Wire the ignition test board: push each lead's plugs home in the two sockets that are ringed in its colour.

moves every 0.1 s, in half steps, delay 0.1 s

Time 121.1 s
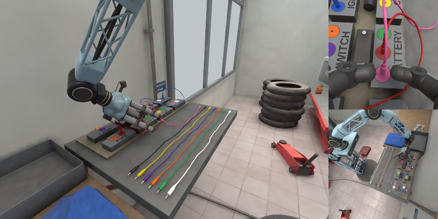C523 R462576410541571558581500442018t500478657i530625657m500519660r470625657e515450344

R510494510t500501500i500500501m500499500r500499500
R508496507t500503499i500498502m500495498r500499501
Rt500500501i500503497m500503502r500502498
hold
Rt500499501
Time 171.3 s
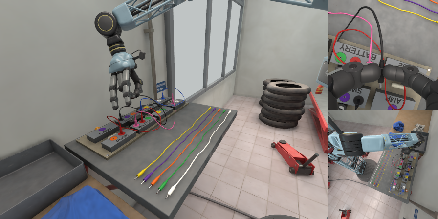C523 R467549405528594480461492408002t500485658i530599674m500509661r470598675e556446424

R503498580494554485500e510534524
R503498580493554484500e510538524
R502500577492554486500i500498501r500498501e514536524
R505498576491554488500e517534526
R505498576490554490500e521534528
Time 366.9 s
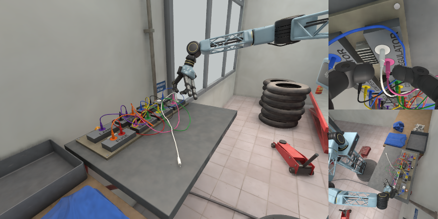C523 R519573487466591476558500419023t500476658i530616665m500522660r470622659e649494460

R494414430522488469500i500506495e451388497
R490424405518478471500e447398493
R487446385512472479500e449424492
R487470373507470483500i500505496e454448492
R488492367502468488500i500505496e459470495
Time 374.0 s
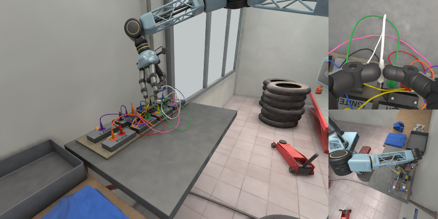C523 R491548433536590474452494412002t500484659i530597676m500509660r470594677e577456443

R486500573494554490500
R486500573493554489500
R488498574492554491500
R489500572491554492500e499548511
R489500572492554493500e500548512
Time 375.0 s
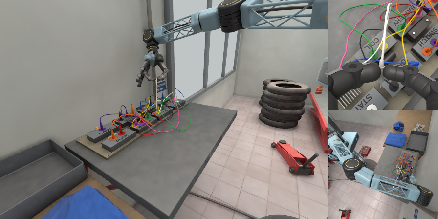C523 R484547469504578437400498491002t500484659i530597676m500509660r470594677e574477446

R491510564488554500500
R491530552490550501500
R493554540490546501500
R498570524491538504500
R501582510494530503500e562538528
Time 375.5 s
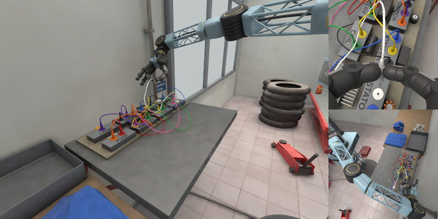C523 R481553484475571434407500536002t500484659i530597676m500509660r470594677e581486450

R502584501495524504500e561540523
R501582498498522503500
R501566498498518503500
R500550496499514502500
R501530498499508502500
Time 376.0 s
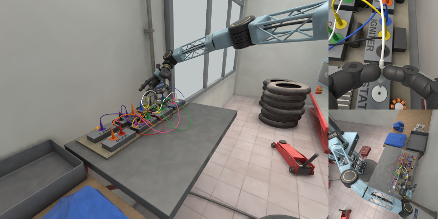C523 R481573486459567438417500555002t500484659i530597676m500509660r470594677e593496455

hold
hold
hold
R504510505
R507518511
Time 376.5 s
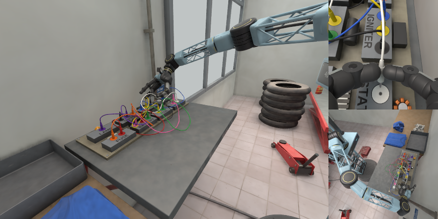C523 R481577486456566439419500558002t500484659i530597676m500509660r470594677e595497455

R506522510
R502516504
R500510500
R501506503
hold
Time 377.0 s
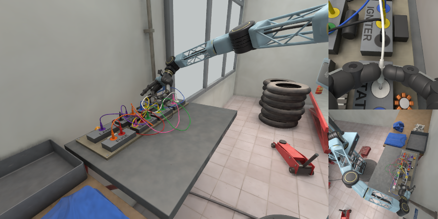C523 R482580487456566439419500558002t500485659i530597676m500510660r470594677e594500455

R502504504
R502502504
R504500505499500502500
R506500506496500502500
R508498509495500504500
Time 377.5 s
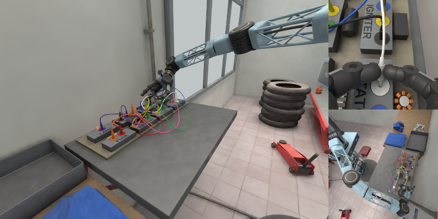C523 R483581488456566439419500558002t500485659i530597676m500510661r470594677e593501454

R509498512494500503500
R508498514493500505500
R510500515493500505500
R510500515493500505500
R510500515493500505500
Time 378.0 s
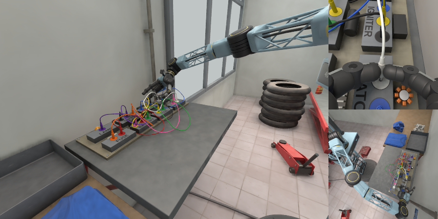C523 R485580491454561436419500558002t500485659i530597676m500510661r470594677e592506453

R508502509494500503500
R506504506
Rt500510495i500499500m500484491
hold
hold
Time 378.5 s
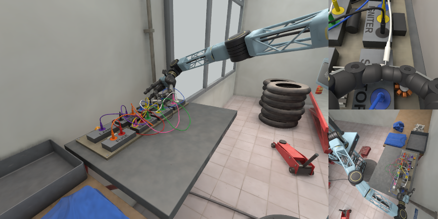C523 R486580493452558434419500558000t500488657i530597676m500505658r470594677e589510452

Rt500511494i500498500m500484490
R500498500i500499500
R495496497506500497500t500506496i500507497m500491494r500508496
R492494493514500492500t500496499i500520489m500505499r500519490
R492492491519502488500t500490501m500514501r500522487
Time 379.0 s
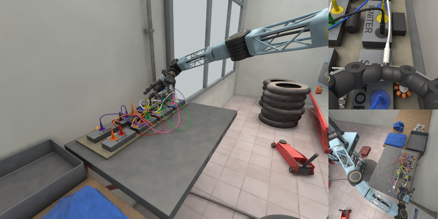C523 R486580493453560435419500558000t500488657i530599675m500505659r470598675e589509452

R492492491520502486500t500490501i500518488m500515502r500518488
R492492491520502486500i500515489m500511502
R490492490520502486500r500506495e515448506
R490494490520502486500t500499500m500501500e511448504
R492494491520502486500i500502498r500505496
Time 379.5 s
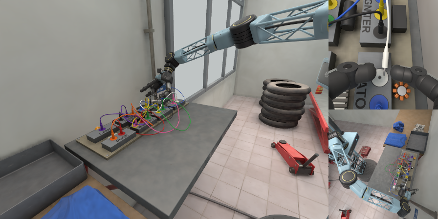C523 R484579490461575447420500560018t500478658i530623659m500520660r470616664e595494455

R491496492519502488500r500505496
R492500491519502488500m500499500r500505496
R492502491518502489500t500501500i500503497r500505495
R492502491516502488500r500504496
R491504492516502488500r500504496
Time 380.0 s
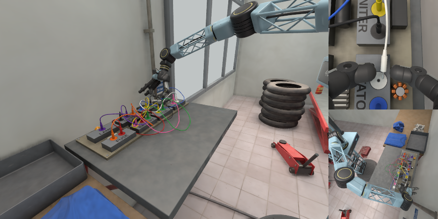C523 R482579489469586460421500561017t500478657i530623659m500519660r470621660e593482455

R491504492517500487500
R492504491517500487500
R490502490516502488500
R492504491516502488500
R493502492513500489500r500505496
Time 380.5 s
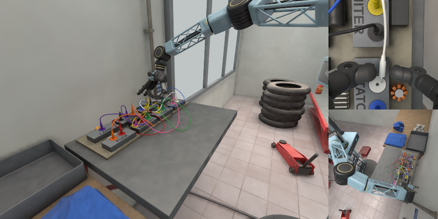C523 R480581487478594473422500563017t500479657i530623659m500519660r470621660e587473451

R496502495508500493500
hold
Rr500501499
hold
hold
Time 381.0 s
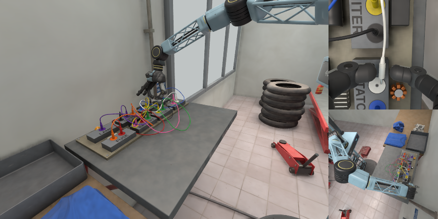C523 R479581486482596478422500563017t500479658i530623659m500519660r470625656e584469449

R499506497
R499510497497500501500
R498514496
R498512499
R498508499499500502500
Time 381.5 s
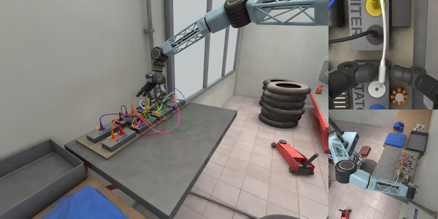C523 R478583486482596477422500563017t500479658i530623659m500519660r470625656e584471450

hold
hold
hold
Rt500501500i500502498m500499500
Rt500505500m500495500
hold
